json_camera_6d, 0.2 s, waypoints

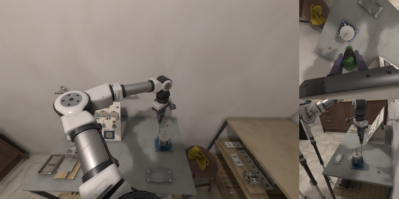R 69 104 617, 0 82 58, -72 40 -56, 33. Base. Camera 713, 0 -81 -58
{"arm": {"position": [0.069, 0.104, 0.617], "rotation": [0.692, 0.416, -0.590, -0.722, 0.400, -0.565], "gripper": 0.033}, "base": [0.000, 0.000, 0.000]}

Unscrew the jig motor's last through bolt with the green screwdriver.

{"arm": {"position": [0.069, 0.098, 0.613], "rotation": [0.752, 0.384, -0.535, -0.659, 0.441, -0.610], "gripper": 0.024}, "base": [0.000, 0.000, 0.000]}
